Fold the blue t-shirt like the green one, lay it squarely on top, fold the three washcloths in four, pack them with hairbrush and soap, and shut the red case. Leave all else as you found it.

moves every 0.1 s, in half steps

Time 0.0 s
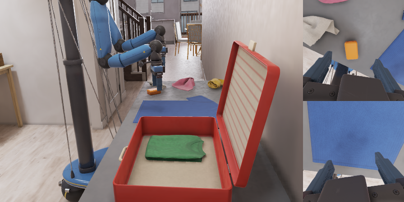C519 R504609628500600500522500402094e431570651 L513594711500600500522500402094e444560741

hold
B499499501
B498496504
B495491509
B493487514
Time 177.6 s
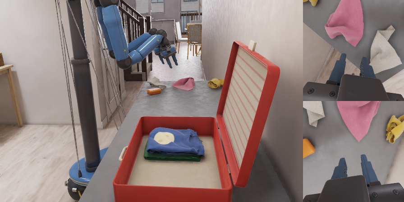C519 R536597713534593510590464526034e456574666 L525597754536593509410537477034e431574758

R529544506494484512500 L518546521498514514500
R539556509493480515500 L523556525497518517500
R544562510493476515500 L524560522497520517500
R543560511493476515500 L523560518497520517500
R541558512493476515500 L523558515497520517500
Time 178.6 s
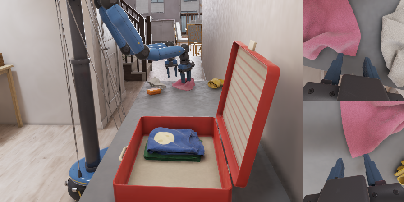C519 R558628720505600505576493565046e485562679 L537628763507600499401507509046e453567761

R509514506 L506514501
R501502502500498500500
hold
hold
R499508498 L500506500
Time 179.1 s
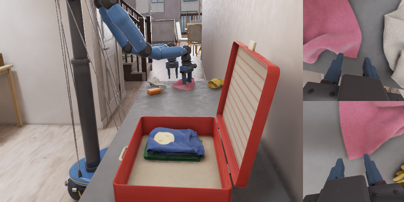C519 R559629721504600504574494567046e488560681 L538630763505600499401505511046e455566761

R500518500498498501500 L502516499
R498526501 L502526499
R496530501500496500500 L500532500500502500500
R493534500 L500532500
R494532499499496498500 L500530500
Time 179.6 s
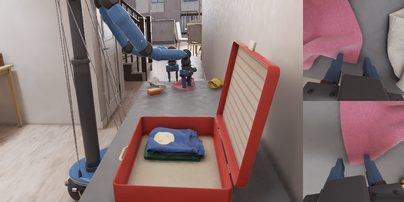C519 R559637721503600503572495569046e489560682 L538637763505600499401505512046e456566761

R497524500 L500526500
R498518501500498500500 L500518500
R498510501 L500510500
hold
hold
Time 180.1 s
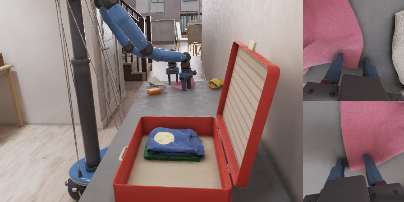C519 R558641721504600503571495571046e489559682 L538641763505600499401505512046e457565761

hold
hold
hold
R500502500 L498502501
L498504501
R500502500 L500506500
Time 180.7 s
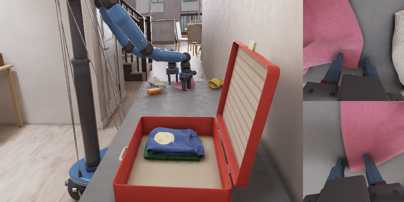C519 R558642721504600503571495571046e489559682 L538642763505600499401506512046e457565762

R500504500 L500506500
hold
hold
R500504500 L500506500
hold
R500504500
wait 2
R500504500500500500492 L500506500500500500492
hold
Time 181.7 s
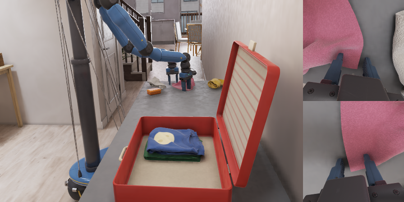C519 R558642721504600503571495571046e489559682 L538642763506600499401506512046e457565762

hold
R500504500498498501492
R500504500498498501492
R499506498501500502492 L497506500501500502492
R499506498501502502492
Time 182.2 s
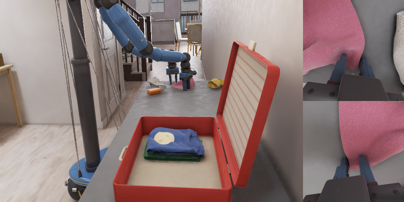C519 R558642721504600504570494571027e489559682 L539642763507600500401507512031e457565761

R499506498498500501492 L496508501500500503492
R496506498498500501492
R496506498498500501492 L496508501500500503492
R499506498498500501493
L496508501500500503493
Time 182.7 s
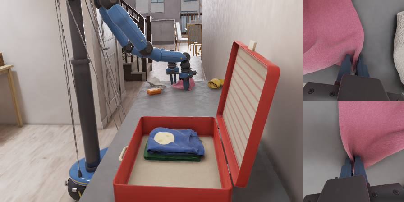C519 R558642721505600504570494571009e489559682 L539642763507600499401507512016e457565762

R498508497498500501496
L496510501501500502496
R499506498
L496508501
R499508498500500503497
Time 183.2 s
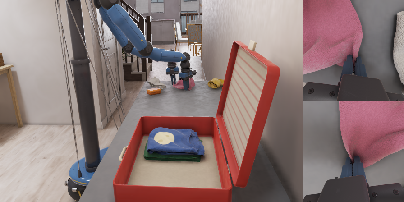C519 R558641721505600504570494571006e489559682 L539641763507600500401507512007e457566761

R499506498 L496510501500500503497
hold
L496510501501500504497
hold
hold
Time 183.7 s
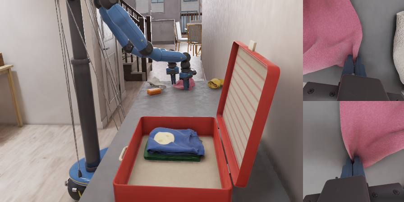C519 R558641721504600504570494571005e489559682 L539641763506600500401506512006e457565761

R500492500500506497500 L498496501499492498500
R500476500502514496500 L503480500498486497500
R500458500505520494500 L508460504500478493500
R502440499507524490500 L512442503500472490500
R500434497509526488500 L511434502499472488500
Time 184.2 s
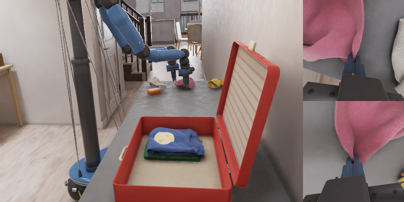C519 R559633721510599507579488560004e483564679 L540633763512599501401512496005e454567761

R500432497509526488500 L507432502501474487500
R499432496506522488500 L505432504502480486500
R498432497505518486500 L504434505502486486500
R496434495507518485500 L504432505504488485500
R495432494508518487500 L504432505504488485500
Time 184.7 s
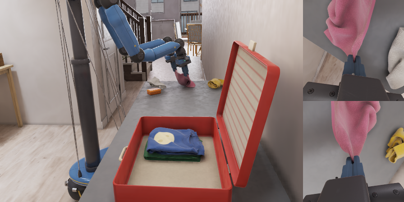C519 R558613720524596510587474542004e475568675 L542614764525597505406525479005e448569761

R495430494506518488500 L502432503505488486500
R497430492505518486500 L504430502505488486500
R497432492505514486500 L503430500502492486500
R495432494504508489500 L501432502503496488500
R496432495504504489500 L501432502504500489500
